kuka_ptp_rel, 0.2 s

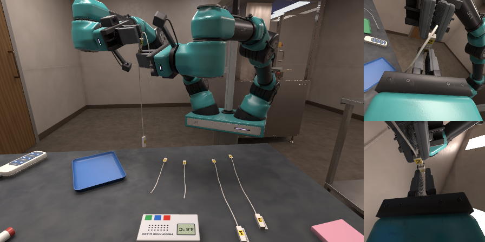R joints -3 54 33 70 84 -64, 810 -86 383, 8 100 0, -93 7 37, 9. L joints -13 61 36 72 80 109, 785 -83 322, -7 -100 1, -92 7 38, 9. Camera 1257 252 323, -86 -40 -31, -42 91 0

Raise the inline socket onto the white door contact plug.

R: GRIP(0.2)
L: PTP_REL {A1 0.04, A2 0.24, A3 -0.88, A4 -0.28, A5 0.41, A6 0.63}
L: GRIP(0.4)
